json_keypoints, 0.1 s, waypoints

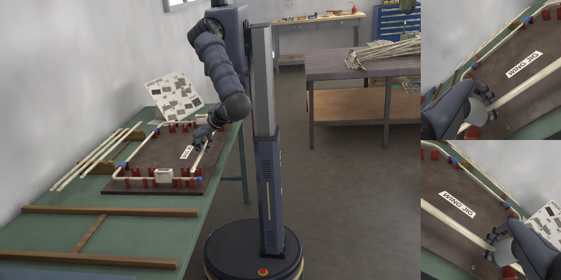R 162 -151 897, 9 1 -100, 100 2 9, 10, tips 15 32 125, 24 56 126, 6 57 125, -10 42 56, -22 42 51. L 155 148 897, 9 0 -100, -100 -2 -9, 10, tips 15 -33 124, 24 -58 125, 6 -58 125, -10 -43 56, -22 -42 51. Base. Camera -301 1628 1562, 25 -89 -37, -97 -23 -11
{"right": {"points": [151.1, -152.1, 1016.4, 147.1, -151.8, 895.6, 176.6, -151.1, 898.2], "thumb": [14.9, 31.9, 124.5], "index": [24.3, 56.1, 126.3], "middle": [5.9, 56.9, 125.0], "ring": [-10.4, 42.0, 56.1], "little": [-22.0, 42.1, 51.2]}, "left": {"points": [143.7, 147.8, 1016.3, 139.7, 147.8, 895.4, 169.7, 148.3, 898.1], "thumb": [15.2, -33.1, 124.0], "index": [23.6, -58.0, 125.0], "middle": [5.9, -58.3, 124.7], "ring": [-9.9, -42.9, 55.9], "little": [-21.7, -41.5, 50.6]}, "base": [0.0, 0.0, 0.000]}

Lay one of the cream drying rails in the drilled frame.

{"right": {"points": [151.8, -151.5, 1010.7, 152.4, -151.7, 890.3, 172.3, -151.4, 892.1], "thumb": [15.9, 45.1, 120.5], "index": [22.9, 48.3, 123.9], "middle": [5.5, 52.6, 122.2], "ring": [-9.7, 41.6, 56.4], "little": [-21.6, 42.1, 51.1]}, "left": {"points": [144.3, 147.4, 1011.2, 145.5, 147.7, 890.8, 165.4, 148.1, 892.6], "thumb": [16.1, -43.4, 120.5], "index": [22.6, -52.5, 123.2], "middle": [5.5, -54.7, 123.1], "ring": [-10.1, -43.2, 55.8], "little": [-21.0, -40.7, 51.3]}, "base": [0.0, 0.0, 0.001]}
